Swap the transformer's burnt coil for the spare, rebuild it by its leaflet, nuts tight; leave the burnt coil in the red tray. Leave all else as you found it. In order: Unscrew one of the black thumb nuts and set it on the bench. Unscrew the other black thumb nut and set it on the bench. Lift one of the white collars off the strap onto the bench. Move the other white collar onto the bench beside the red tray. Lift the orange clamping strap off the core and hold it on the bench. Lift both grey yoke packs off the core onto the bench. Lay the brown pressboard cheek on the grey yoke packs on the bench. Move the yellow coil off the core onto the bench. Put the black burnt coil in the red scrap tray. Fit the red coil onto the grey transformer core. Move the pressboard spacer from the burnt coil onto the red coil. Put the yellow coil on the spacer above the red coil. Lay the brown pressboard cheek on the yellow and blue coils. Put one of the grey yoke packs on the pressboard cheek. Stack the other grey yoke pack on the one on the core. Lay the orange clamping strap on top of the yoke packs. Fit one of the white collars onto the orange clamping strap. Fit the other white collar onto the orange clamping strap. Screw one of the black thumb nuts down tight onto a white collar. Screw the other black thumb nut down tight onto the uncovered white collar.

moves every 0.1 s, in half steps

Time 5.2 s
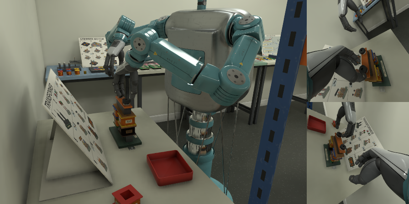C520 R464556499500600500453500412042t515518624i521575625m504576625e449530586 L481564449500600500574500432042t515481624i521425625m504425625e559545413

L500510500
L500522500t500497500i500502500m500503500
L500528500t500495500i500504500m500505500
L500524500i500504500m500505500
L500516500t500496500i500504500m500505500
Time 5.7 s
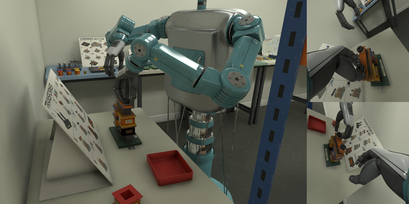C520 R464556499500600500453500412042t515518624i521575625m504576625e449530586 L481569449500600500574500432034t515477624i521428625m504429625e560547413

Lt500496500i500504500m500505500
Li500504500m500505500
Lt500496500i500504500m500505500
Lt500496500i500504500m500500499
L500500500500494500500t499500500i500499500m500501499
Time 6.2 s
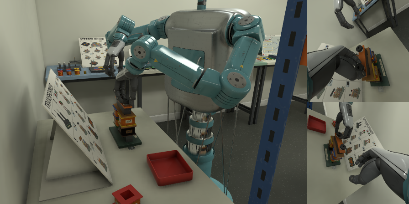C520 R464556499500600500453500412042t515518624i521575625m504576625e449530586 L481570449500600500574500432025t515473625i521433625m504433626e561547413

L500500500500458500500t501489497i500507498m500505498
L500500502500418500500t502478492i499514495m500509497
L501500504500398500500i499514496m500509497
L498500502500394500500t503477492i499515496m500510497
L496500503500392500500t504475491i499517495m501511496
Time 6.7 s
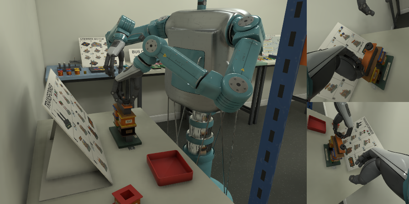C520 R464556499500600500453500412042t515518624i521575625m504576625e449530586 L481570449500600500600500492022t515471624i521434625m504434625e562552415

L496498503500392500500t503480493i500513496m501509497
L496500501500392500500t501493498i500504499m500502499
L496500501500400500500t500500499i500499500m500499500e436506557
L496498503500436500500t500501500i499497500m500498500
Lt501501500i499497500m500497500
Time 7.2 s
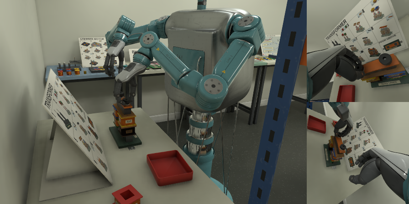C520 R464556499500600500453500412042t515518624i521575625m504576625e449530586 L480570449500600500572500570025t514473624i521433625m504432625e550555427

L500500500500496500500t501501500i500497500m500498500
Lt501505500i500494500m500494500
Lt501508500i500494500m500494500
L498500498
L492498491500506498500e500486486
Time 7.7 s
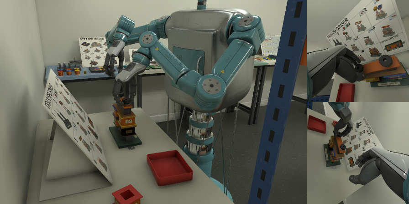C520 R464556499500600500453500412042t515518624i521575625m504576625e449530586 L480570449500600500570500571039t515480624i521426625m504426625e549555428

L485496484500512500500i500499500e502478477
L474496490500514500500
L464498500500514500500
L459498496500514500500t501496500
L461500482500514502500t501493500
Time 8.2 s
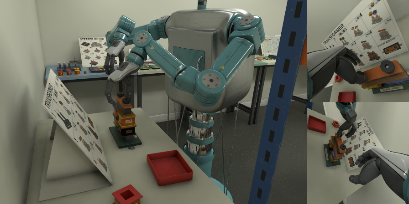C520 R464556499500600500453500412042t515518624i521575625m504576625e449530586 L473569448501600500578499562048t516488624i521425625m504425625e547551425

R500500498 L476500465500514502500t499491500
L495500456498514500500t497490500
L519500465498514500500t494493500
L536502482500514500500t492498500
L539502504500516500500
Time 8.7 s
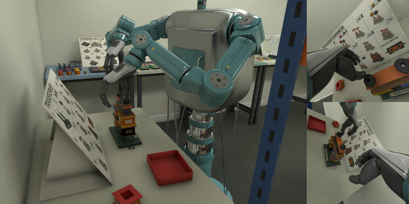C520 R464556499500600500453500412042t515518624i521575625m504576625e449530586 L473569440500600500585500553034t515474624i521425625m504425625e552550420

L534502521500516500500t497505500
L520502535500514500500t499508501
L505500544502514500500t502509501
L485500543502514500500t505508501
L469498535500514500500t509505501
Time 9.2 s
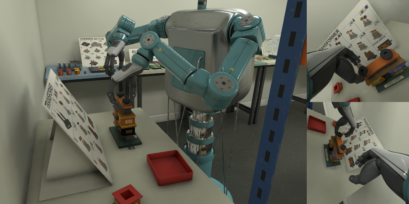C520 R464555499500600500453500412042t515518624i521575625m504576625e449530586 L477569447500600500591500541046t506486624i521425625m504425625e554551420

L458498515500514500500t511499501
L457498497500514500500t509493500
L466500475500514502500t505489500
L482500462500514502500t500487499e511484480
L506500461500514500500t496490499e526490472
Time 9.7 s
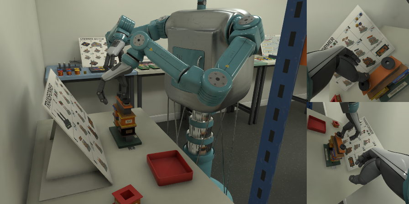C520 R464556499500600500453500412042t515518624i521575625m504576625e449530586 L468568447500600500596500529042t524482624i521425625m504425625e551548420

L529500469500514500500t493495499
L541502491500516500500t491501500
L542504511500516500500t492507501
L531504529500516500500t495511502
L517502542500514498500t499514502
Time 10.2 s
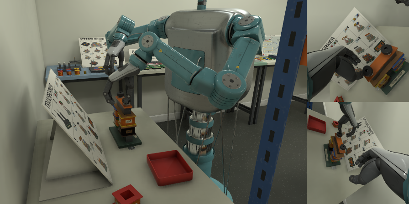C520 R464556499500600500453500412042t515518624i521575625m504576625e449530586 L476568444500600500599501517033t509473623i521425625m504425625e559549415

L495502545500514498500t504512502
L478500542500514500500t508507501e473506523
L464500526500514502500t510500501e471504523
L457500509502514502500t509494501
L461500486500514500500t505489500
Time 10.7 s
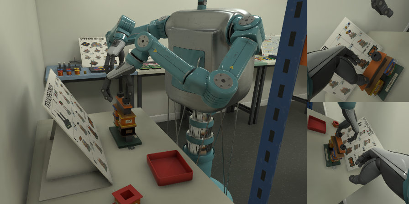C520 R464555499500600500453500412042t515518624i521575625m504576625e449530586 L471568452500600500600500504053t518494625i521425625m504425625e553549419

L473498468500514500500t500487500
L496498460500514502500t495488499
L520500460498514502500t492492500
L537502478498516500500t490499500
L542504497500516498500t490506501
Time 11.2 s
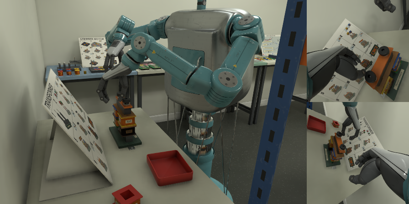C520 R464556499500600500453500412042t515518624i521575625m504576625e449530586 L471568445499600500600501492029t518469623i521425625m504425625e557548416

L537506518502516498500t493512501
L528504534500514500500t498514502
L509502545500514500500t504513502
L491500546500514500500t508508501
L473500535502514500500t511502501
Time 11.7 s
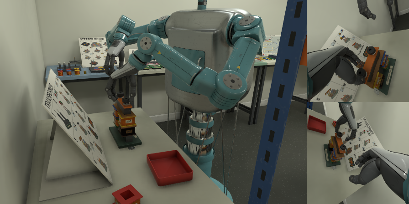C520 R464555499500600500453500412042t515518624i521575625m504576625e449530586 L476568452500600499598500479051t507491624i521425625m504425625e558549416

R498500500 L461500520502514500500t511494501
L457500499500514500500t507488500
L461500482500514502500t501484500
L467500481500514502500t495486499
L474500488498514502500t490488499
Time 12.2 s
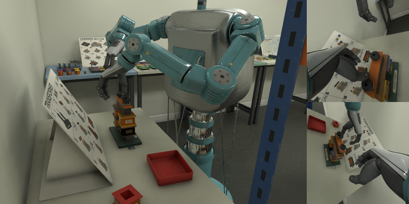C520 R464555499500600500453500412042t515518624i521575625m504576625e449530586 L467568452500600500595500467042t522482624i521425625m504425625e552546418

L486500498500510500500t493496499
Lt496501500
Lt498504500
Lt499504501
hold
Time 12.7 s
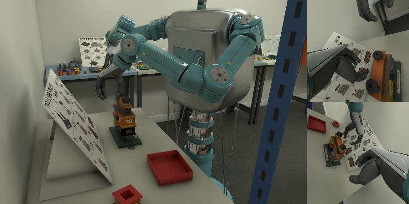C520 R464555499500600500453500412042t515518624i521575625m504576625e449530586 L466568452500600500593500463040t515481624i521425625m504425625e550545419

L504500501
L512500500
L521500491
L526500474
L531502469
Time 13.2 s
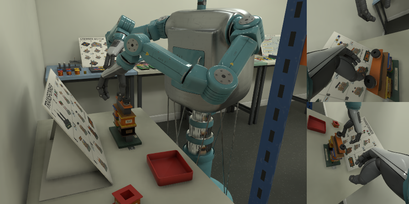C520 R464556499500600500453500412042t515518624i521575625m504576625e449530586 L469568450500600500593501463036t515476624i521425625m504425625e553546417

L539504478t500507500
L542504497t501510501
L537502516t504511501
L523500533t506508501
L507500541t507504500
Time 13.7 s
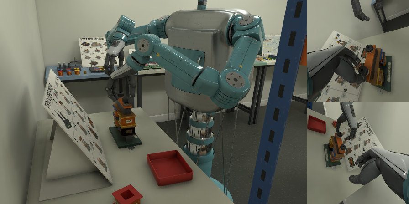C520 R464555499500600500453500412042t515518624i521575625m504576625e449530586 L477568450500600500593500463046t513486624i521425625m504425625e560548414

L488500536t505500500
L472500525t503497500
L463500508t501496500
L458500491t499494500
L469500473t496493500
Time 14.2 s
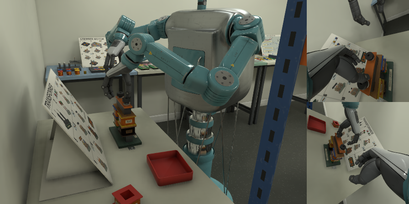C520 R464555499500600500453500412042t515518624i521575625m504576625e449530586 L471568455501600501593500463046t523487624i521425625m504425625e553547418

L489500455t492493500
L513502453t490497500
L533504464t489503500
L542506485t492509501
L544504507t497512501
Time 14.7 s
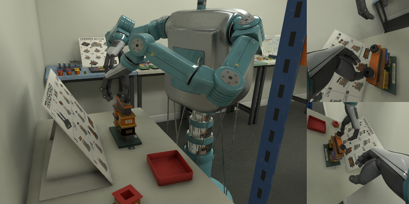C520 R464556499500600500453500412042t515518624i521575625m504576625e449530586 L473568447500600500593500464035t510476623i521425625m504425625e558547414

L535502515t501510501
L527502506t504505500
L520500497t505499500i500504500m500505500
L516498497t504498500
L509498503t503499500m500505500
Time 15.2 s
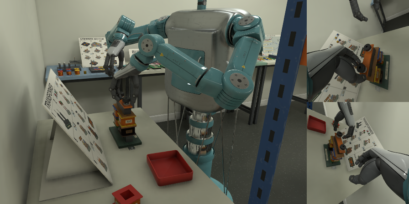C520 R464555499500600500453500412042t515518624i521575625m504576625e449530586 L480568448500600500593500463040t514484624i521428625m504428625e563548413

L503500504i500504500m500505500
Lt501500500m500505500
Li500504500m500505500
Li500504500m500505500
Lm501500500
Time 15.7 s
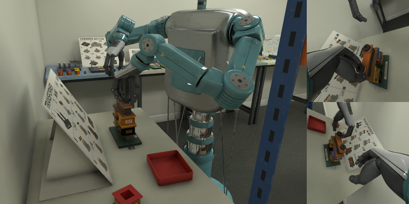C520 R464555499500600500453500412042t515518624i521575625m504576625e449530586 L480568449500600500593500463035t515483624i521433625m504435626e563548413

L502500500500478500500i500501500m500499499
L502500500500438500500t500495500i500501500m500502499
L500500502500406500500t501489499i500505499m500505499
L498500502500394500500t501484497i500509497m500507498
L498500500498392500500t501486497i500509497
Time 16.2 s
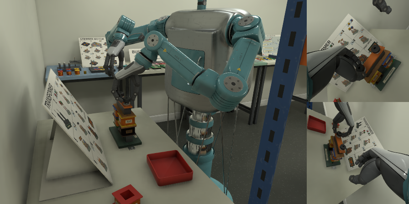C520 R464556499500600500453500412042t515518624i521575625m504576625e449530586 L480568449500600501598500520024t516474623i521435625m504435625e559551417

L500498500498392500500t500489498i500510498m500508498
L500496502498416500500
L500494502500456500500e467494523
L502496502500488498500i499509497
L502496502t501489497m501508497
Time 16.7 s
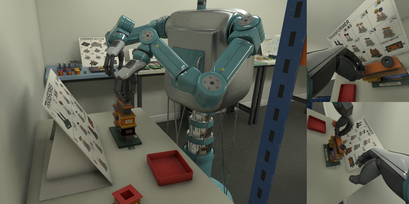C520 R464555499500600500453500412042t515518624i521575625m504576625e449530586 L480567449500600500571500570023t515474624i521436625m504436626e549552426

hold
hold
hold
L502476502e492462475
R502500500 L504460499500504500500e489434457
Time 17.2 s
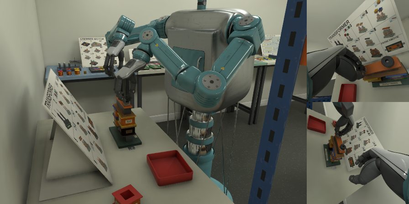C520 R464556499500600500453500412042t515518624i521575625m504576625e449530586 L480565449500600500571500570023t516474624i521437625m504437626e548550424

R503500491500510500500 L516474487500514500500e516444447
R505502479500522500500 L528508475500526498500t501490498i500506499m500505498e550472443
R507504470500532500500 L537528468502534498500t501492498i500504499e574494445
R511504466500536500500 L541534465502536500500e585504452
R511504466500538500500 L541536465500536500500
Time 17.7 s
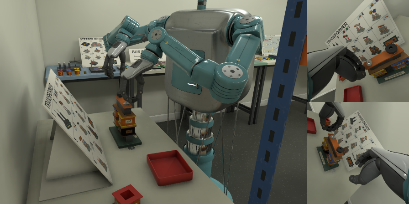C520 R465556494500600500436500423042t515518624i521575625m504576625e448532574 L487566443500600500585500553023t516475624i521437625m504437625e560543410

R511504466500538500500e496494424 L541538465500536500500m500504499
R511504466500538502500e494474428 L541538465500536500500e591510475
R509504466500538502500e497462430 L541538465500536500500
R509504466500540500500e501460431 L537542468502532498500t500491498i500505499
R511504466500540500500e503460431 L532550473502528498500t500492499
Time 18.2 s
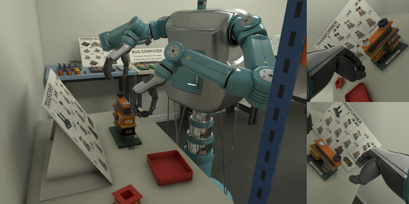C520 R468557485500600500414500449042t515518624i521575625m504576625e447527555 L498577434501600500597499523023t516475624i521437625m504437626e583543404

R511504466500538500500e507458432 L521568480500520500500
R509504466500538500500e514460433 L512584488500512500500
R509504466500538500500e516460437 L505594495t500489498i499506499m501507498
R509506466500538500500e520460438 L502596498
R510504464500538500500e523460440 L500582500t500488497i499507498
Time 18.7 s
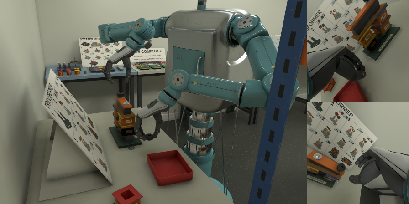C520 R470559476500600500402500482042t515518624i521575625m504576625e451516538 L501598431502600500599498513023t516476624i521437626m504438626e592549406

R510504464500540500500e527460441 L500562502t500486497i500508498
R511504466498538500500e530466445 L500540502t500488497i500507498
R509506468498536500500e529472453 L500524500t500491498i500504498m500505498
R507520479500524500500e521482468 Lt500497499i500501499m500502499
R502532489500512500500e512488484 L500502500t500501500i499499500m500499500
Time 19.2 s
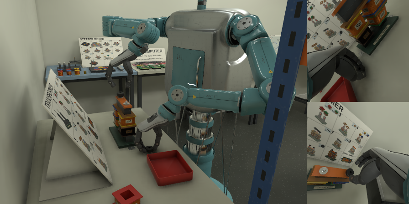C520 R473561468500600500401500514042t515518624i521575625m504576625e458508525 L501608431501600500599499513023t516476624i521438625m504438626e593552409

R500524498e503494495 Lt500501500i499499500m500498500
Lt500501500i500498500m500498500
Lt500502500i500497500m500497500
Lt500506500i500492500m500493500
Lt500508500i500489500m500489499
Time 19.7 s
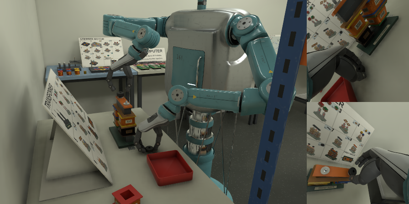C520 R473564467500600500401500515042t515518624i521575625m504576625e459507524 L501608431501600500599499513031t516479624i521433625m504433626e593552409

L500498500t500504500i500492500
L500488500t499500500
L500476500
L500470498
L500474500t500499500
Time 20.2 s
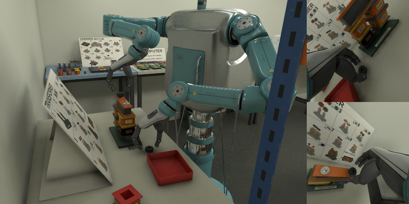C520 R472564467500600500401500515042t515518624i521575625m504576625e459508524 L501604431501600500599499513043t515482624i521425625m504424625e593551408

L500486500
hold
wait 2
Lt500501500i500498500m500501500
Lt500507502i499490502m500509497
Lt500518501i497480501m501525479
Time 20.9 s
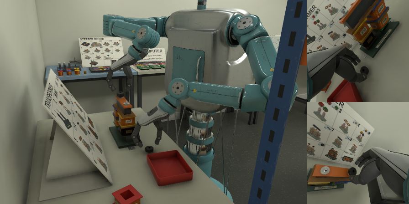C520 R472564467500600500401500515042t515518624i521575625m504576625e459508524 L501602431501600500599499513044t515484625i521422626m504427625e593550407

Lt500525500i495474499m502531459
Lt500523498i495479497m501522459
Li497488497m501507471
Lt500506498
Lm500500495
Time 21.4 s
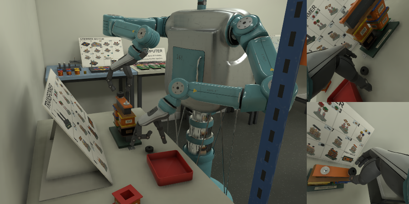C520 R472564467500600500401500515042t515518624i521575625m504576625e459508524 L501602431501600500599499513070t515511623i515395624m506456576e593550407

Lm500500498
R500508500
R502518500e502500498
R502526500t500505500i500496500m500495500e503498495
R500528500e503498495
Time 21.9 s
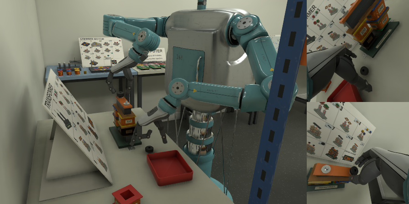C520 R473567467500600500401500515041t515519624i521574625m504575625e459508523 L501602431501600500599499513072t515512623i515394624m506456575e593550407

R500522500t500505500i500496500m500495500e502498498
Rt500504500i500496500m500495500
Rt500503500i500496500m500495500
Rt500503500i500496500m500495500
Rt500503500i500496500m500499500
